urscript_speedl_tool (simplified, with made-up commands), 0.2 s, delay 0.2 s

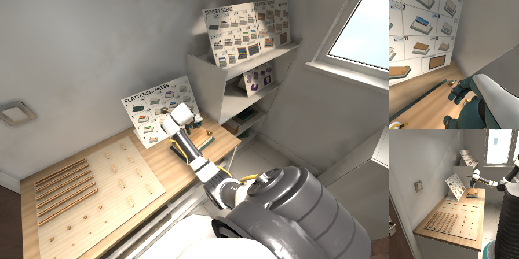R -18 580 551, 0 100 0, 39 0 92, 29, tips 15 25 124, 24 69 125, 7 69 125, -10 40 66, -21 39 59. Base. Head -40 46. Camera 707, 0 72 69, 100 0 0

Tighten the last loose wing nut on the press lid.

speedl(in_tool([-0.019, 0.026, 0.002, 0.14, -0.09, -0.84]), a=5)
rq_move(178)
set_thumb([0.000, 0.000, 0.000])
set_index([0.000, 0.000, 0.000])
set_middle([0.000, 0.000, 0.000])
set_ring([0.000, 0.000, 0.000])
set_little([0.000, 0.000, 0.000])
set_base([0.000, 0.000, 0.00])
set_head([0.00, 0.00])
